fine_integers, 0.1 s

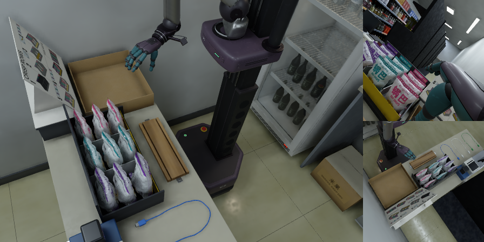R 445 -15 1124, 48 26 -84, 74 39 54, 96, tips 15 -20 119, 21 112 122, 4 114 121, -12 115 117, -28 109 99. Base. Camera 724 840 1896, -32 -55 -77, -91 42 8
44535,-1478,112372,14271,23632,7016,9600,1538,-2019,11881,2084,11205,12151,400,11448,12115,-1240,11505,11692,-2772,10867,9924,0,0,0

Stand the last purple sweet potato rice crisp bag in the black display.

done
